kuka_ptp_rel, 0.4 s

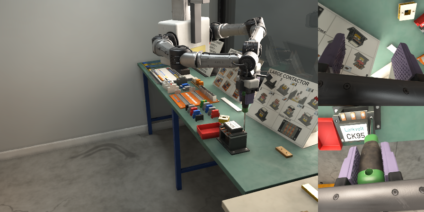R joints 91 30 -90 54 90 -91 132, 691 -288 256, 0 0 -100, 95 -31 0, 31. L joints 101 -3 -106 65 109 -77 -18, 573 -106 258, 1 -6 -100, -99 -13 0, 75. Torso joints 396. Base. Camera 1372 -1295 763, -73 55 -40, 63 78 -7

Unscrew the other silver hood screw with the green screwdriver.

R: PTP_REL {A1 1.03, A2 0.43, A3 -1.23, A4 0.98, A5 0.88, A6 -0.01, A7 -50.33}
R: GRIP(0.0)
L: PTP_REL {A1 0.41, A2 0.00, A3 0.26, A4 -0.13, A5 0.27, A6 -0.43, A7 -0.11}
SET_torso({t1 -5.2})
